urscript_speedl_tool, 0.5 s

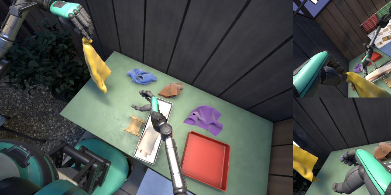R -12 602 276, -82 41 40, 45 0 90, 67, tips 15 6 124, 21 87 125, 4 88 125, -12 88 121, -28 90 109. L -211 372 432, 52 82 -24, -75 57 33, 0, tips 13 -39 125, 18 -51 126, 3 -48 126, -13 -47 121, -28 -48 110. Base. Camera 1560, 5 90 43, 100 -5 0

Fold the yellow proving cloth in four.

speedl(in_tool([0.024, 0.014, 0.057, 0.42, 0.06, -0.15]), a=5) # right
rq_move(76) # right
set_thumb([0.000, 0.000, 0.000]) # right
set_index([0.000, 0.000, 0.000]) # right
set_middle([0.000, 0.000, 0.000]) # right
set_ring([0.000, 0.000, 0.000]) # right
set_little([0.000, 0.000, 0.000]) # right
speedl(in_tool([0.041, 0.004, 0.000, 0.00, 0.13, 0.19]), a=5) # left
rq_move(255) # left
set_thumb([0.000, 0.000, 0.000]) # left
set_index([0.000, 0.000, 0.000]) # left
set_middle([0.000, 0.000, 0.000]) # left
set_ring([0.000, 0.000, 0.000]) # left
set_little([0.000, 0.000, 0.000]) # left
set_base([0.000, 0.000, 0.000])
